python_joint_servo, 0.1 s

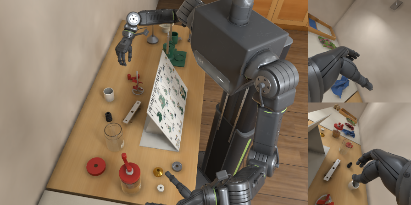R joints -50 36 50 114 95 -68 -52, 257 -442 1062, 5 17 -98, 88 46 12, 30, tips 13 18 104, 20 60 105, 5 61 105, -8 34 55, -18 33 50. L joints 2 16 27 120 70 -58 54, 507 280 1260, 47 -88 -3, -88 -47 9, 81, tips 13 10 103, 18 -89 104, 3 -89 105, -11 -90 102, -24 -88 86. Torso joints 935. Base. Camera 684 555 1972, -34 -57 -75, -87 50 0
right.servo_j([-0.879, 0.628, 0.876, 1.996, 1.652, -1.178, -0.908])
right.gripper.move(0.030)
right.move_thumb(0.013, 0.018, 0.104)
right.move_index(0.020, 0.060, 0.105)
right.move_middle(0.005, 0.061, 0.105)
right.move_ring(-0.008, 0.034, 0.055)
right.move_little(-0.018, 0.033, 0.050)
left.servo_j([0.030, 0.276, 0.474, 2.099, 1.221, -1.013, 0.939])
left.gripper.move(0.081)
left.move_thumb(0.013, 0.010, 0.103)
left.move_index(0.018, -0.089, 0.104)
left.move_middle(0.003, -0.089, 0.105)
left.move_ring(-0.011, -0.090, 0.102)
left.move_little(-0.024, -0.088, 0.086)
torso.move(0.935)
base.move(0.000, 0.000, 0.000)

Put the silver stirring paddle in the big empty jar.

right.servo_j([-0.919, 0.590, 0.834, 1.908, 1.625, -1.213, -1.221])
right.move_little(-0.018, 0.032, 0.049)
